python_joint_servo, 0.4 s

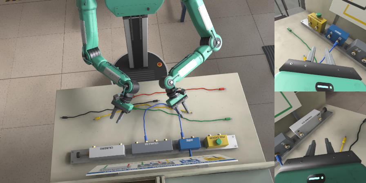R joints 28 8 -40 88 -30 -91 -106, 682 -167 109, 63 -52 -57, -64 -77 -1, 33. L joints 39 28 -60 94 -9 -88 -93, 684 228 106, 69 44 -57, 55 -84 1, 33. Torso joints 823. Base. Camera 1094 -21 1326, -42 -1 -91, 8 100 -4
right.servo_j([0.481, 0.139, -0.705, 1.543, -0.524, -1.581, -1.853])
right.gripper.move(0.033)
left.servo_j([0.674, 0.490, -1.054, 1.645, -0.150, -1.532, -1.631])
left.gripper.move(0.033)
torso.move(0.823)
base.move(0.000, 0.000, 0.000)

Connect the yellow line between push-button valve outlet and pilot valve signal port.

right.servo_j([0.462, 0.123, -0.627, 1.492, -0.611, -1.742, -1.711])
left.servo_j([0.641, 0.402, -1.020, 1.577, -0.226, -1.766, -1.487])
